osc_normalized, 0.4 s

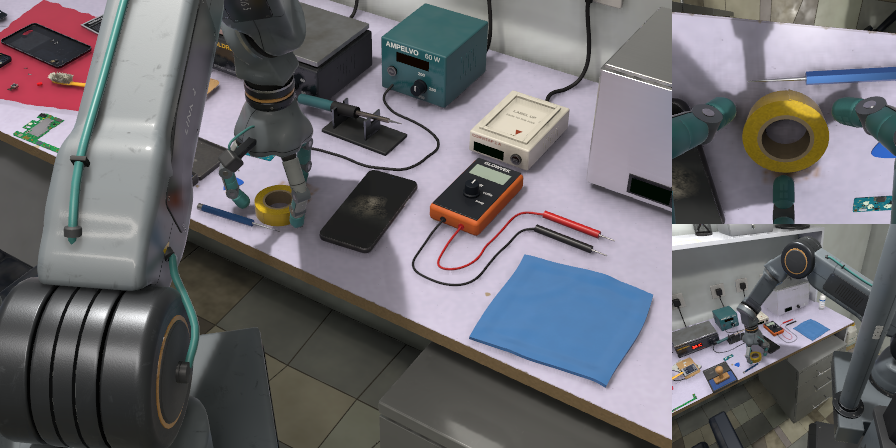R 235 544 23, 0 0 -100, -34 94 0, 76, tips 0 -46 147, 40 23 146, -40 23 146. Camera 166 -547 874, 10 77 -64, 99 -16 -4

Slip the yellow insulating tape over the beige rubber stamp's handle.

[-0.001, 0.001, -0.003, 0.000, 0.000, 0.000, 0.04, 0.000, 0.036, 0.001, -0.034, -0.019, 0.001, 0.034, -0.022, 0.001]
